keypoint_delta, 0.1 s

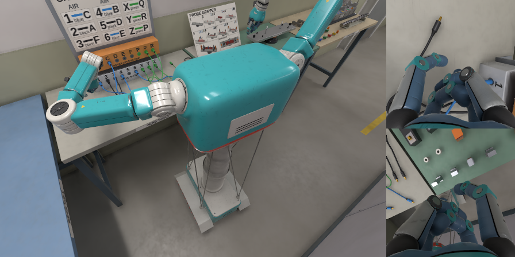R 335 481 1102, -14 98 13, 72 20 -66, 0, tips 0 18 95, 15 0 123, 0 -16 67, -15 0 123. L -525 626 728, -49 87 9, -85 -50 14, 0, tips 0 -18 95, 15 0 123, 0 16 67, -15 0 123. Base. Camera 1597, 1 78 62, 100 -1 0

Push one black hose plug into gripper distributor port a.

R500500500t500506489i500500500m500500509r500500500 L487548489500501474501500479t500494490i500500500m500501509r500500499 B500500500
